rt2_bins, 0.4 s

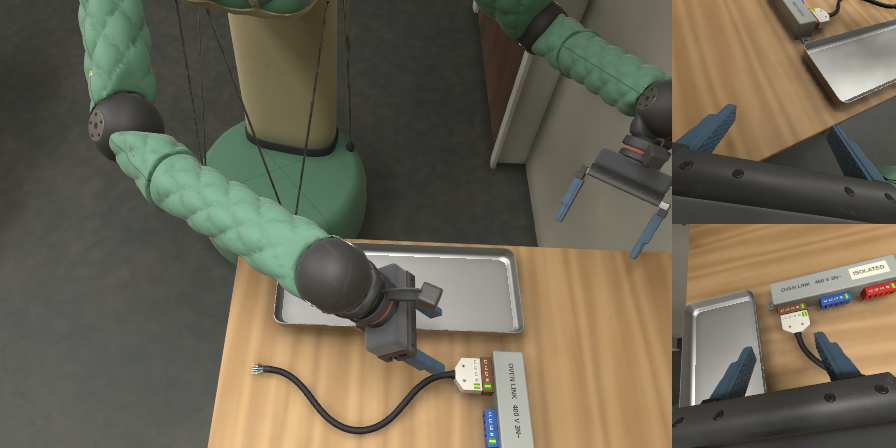R 756 491 97, -11 64 -76, 98 18 1, 72. L 509 718 73, 69 -26 -68, -40 -91 -6, 110. Camera 1120 443 886, -54 -13 -83, -23 97 0

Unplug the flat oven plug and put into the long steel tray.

0 135 157 123 126 130 128 98 128 128 128 128 128 128 0
